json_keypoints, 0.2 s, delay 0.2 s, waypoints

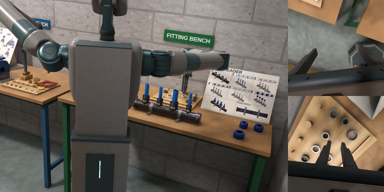R 632 -502 73, 0 0 -100, -100 0 0, 33. L 569 447 179, 0 0 -100, 0 -100 0, 128. Base. Camera -1213 -61 717, 93 -9 -35, -6 -99 8
{"right": {"points": [631.8, -502.1, 193.0, 657.8, -501.5, 73.0, 605.2, -501.6, 73.1]}, "left": {"points": [569.2, 447.6, 298.7, 569.0, 373.5, 178.8, 569.0, 521.5, 178.7]}, "base": [0.0, 0.0, 0.000]}

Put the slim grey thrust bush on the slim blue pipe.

{"right": {"points": [611.7, -572.9, 173.8, 636.9, -580.5, 53.8, 586.7, -565.0, 53.8]}, "left": {"points": [569.1, 448.0, 298.4, 569.0, 373.9, 178.5, 569.0, 521.9, 178.3]}, "base": [0.0, -0.1, 0.000]}
